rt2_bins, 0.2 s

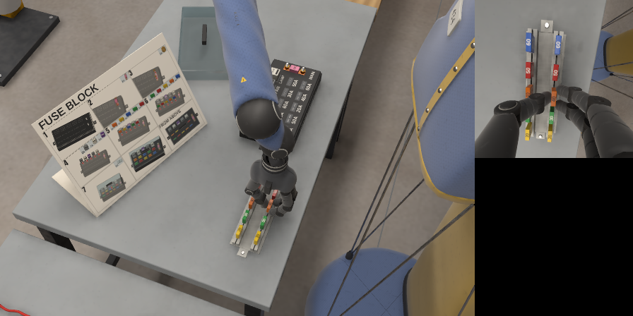R 449 21 51, 0 1 -100, -97 24 0, 4, tips 0 -14 176, 15 13 178, -15 12 178. Base. Camera 462 737 1251, 6 -58 -81, -99 -10 0

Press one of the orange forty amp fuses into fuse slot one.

0 128 127 140 128 128 128 254 128 127 128 128 129 128 128 129 128 128 128 128
